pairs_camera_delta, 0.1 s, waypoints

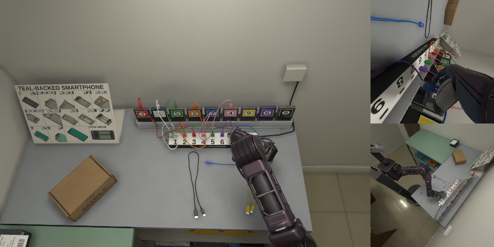R 223 32 1305, 6 -49 87, -100 -1 7, 5, tips 17 26 91, 16 50 92, 6 38 53, -9 36 47, -18 35 43. Base. Camera 1240, -8 -52 -85

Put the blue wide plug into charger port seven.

position x=+1 y=-8 z=+9 rotation rx=+0.3 ry=+0.0 rz=+0.0 grip=-5 thumb thumb_x=+1 thumb_y=+14 thumb_z=-7 index index_x=+1 index_y=-12 index_z=-7 middle middle_x=+0 middle_y=+0 middle_z=+0 ring ring_x=+1 ring_y=-1 ring_z=+0 little little_x=+0 little_y=+0 little_z=+0 | base forward=+0 left=+0 turn_left=+0.0
